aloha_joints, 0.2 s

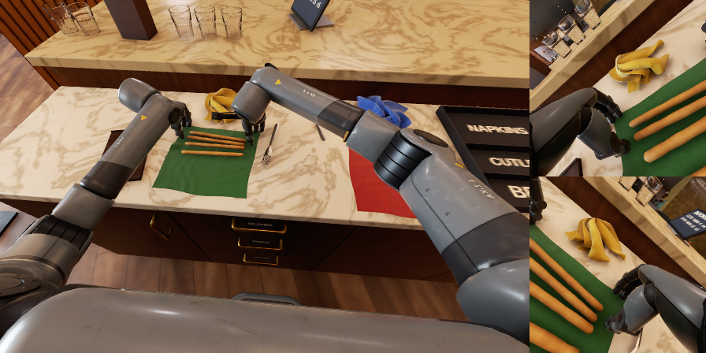R joints 69 17 -60 65 -143 72 -120, 633 92 18, -3 0 -100, 100 1 -3, 43, tips 16 17 124, 26 76 125, 6 76 125, -15 76 121. L joints 22 42 -16 96 32 -71 24, 642 330 17, -2 1 -100, -100 -1 2, 41, tips 17 -18 124, 26 -76 125, 6 -76 125, -15 -76 121. Torso joints 706. Base. Head 5 56. Camera 121 6 529, 56 5 -83, 8 -100 0
[0.381, 0.729, -0.284, 1.676, 0.561, -1.231, 0.424, 0.43, 0.017, -0.018, 0.124, 0.026, -0.076, 0.125, 0.006, -0.076, 0.125, -0.015, -0.076, 0.121, 1.199, 0.304, -1.043, 1.138, -2.502, 1.261, -2.102, 0.44, 0.016, 0.017, 0.124, 0.026, 0.076, 0.125, 0.006, 0.076, 0.125, -0.015, 0.076, 0.121, 0.706, 0.000, 0.000, 0.000, 0.083, 0.974]

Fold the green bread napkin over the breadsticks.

[0.366, 0.727, -0.278, 1.687, 0.556, -1.215, 0.427, 0.33, 0.017, -0.023, 0.124, 0.026, -0.071, 0.125, 0.006, -0.071, 0.125, -0.015, -0.071, 0.121, 1.196, 0.308, -1.049, 1.150, -2.514, 1.256, -2.089, 0.31, 0.016, 0.024, 0.124, 0.025, 0.070, 0.125, 0.006, 0.070, 0.125, -0.015, 0.072, 0.121, 0.706, 0.000, 0.000, 0.000, 0.083, 0.974]
